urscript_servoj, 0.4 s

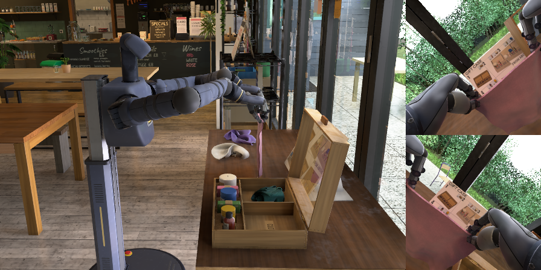R joints 110 36 -99 107 52 -65 75, 620 -80 296, 34 5 -94, 93 13 34, 0, tips 15 37 125, 26 50 126, 8 51 127, -10 43 56, -22 42 51. L joints 89 42 -74 110 46 -75 60, 620 125 294, 34 -5 -94, -93 13 -34, 0, tips 15 -37 126, 25 -48 125, 6 -53 127, -10 -43 56, -22 -41 51. Torso joints 678. Base. Camera 470 -1740 743, -6 95 -30, 100 6 -2
servoj([1.9138, 0.6282, -1.7285, 1.8725, 0.9011, -1.1372, 1.3175]) # right
rq_move(255) # right
set_thumb([0.015, 0.037, 0.125]) # right
set_index([0.026, 0.050, 0.126]) # right
set_middle([0.008, 0.051, 0.127]) # right
set_ring([-0.010, 0.043, 0.056]) # right
set_little([-0.022, 0.042, 0.051]) # right
servoj([1.5581, 0.7360, -1.2899, 1.9114, 0.8007, -1.3030, 1.0510]) # left
rq_move(255) # left
set_thumb([0.015, -0.037, 0.126]) # left
set_index([0.025, -0.048, 0.125]) # left
set_middle([0.006, -0.053, 0.127]) # left
set_ring([-0.010, -0.043, 0.056]) # left
set_little([-0.022, -0.041, 0.051]) # left
set_torso([0.678])
set_base([0.000, 0.000, 0.0000])

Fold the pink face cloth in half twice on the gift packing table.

servoj([1.9137, 0.6287, -1.7284, 1.8725, 0.9011, -1.1368, 1.3166]) # right
set_thumb([0.017, 0.061, 0.116]) # right
set_index([0.021, 0.038, 0.122]) # right
set_middle([0.005, 0.039, 0.120]) # right
set_ring([-0.011, 0.042, 0.056]) # right
set_little([-0.021, 0.042, 0.051]) # right
servoj([1.5579, 0.7370, -1.2895, 1.9115, 0.8012, -1.3023, 1.0502]) # left
set_thumb([0.017, -0.063, 0.116]) # left
set_index([0.021, -0.038, 0.121]) # left
set_middle([0.005, -0.040, 0.120]) # left
set_ring([-0.011, -0.043, 0.056]) # left
set_little([-0.021, -0.041, 0.051]) # left
set_base([0.000, 0.000, 0.0005])
